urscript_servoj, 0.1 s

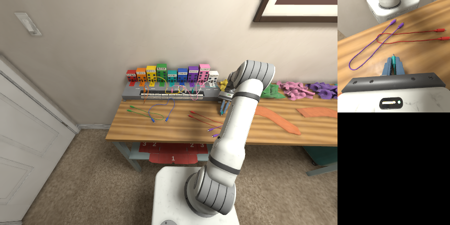R joints 24 48 79 0 102 1, 493 -192 24, -69 31 -66, 42 91 -1, 11. Torso joints 350. Base. Camera 2 151 578, 65 1 -76, 2 -100 0
servoj([0.4198, 0.8303, 1.3791, 0.0040, 1.7830, 0.0172])
rq_move(231)
set_torso([0.350])
set_base([0.000, 0.000, 0.0000])

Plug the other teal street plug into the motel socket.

servoj([0.3760, 0.7867, 1.3484, 0.0392, 1.8202, 0.0668])
rq_move(255)
set_base([0.000, 0.000, 0.0006])
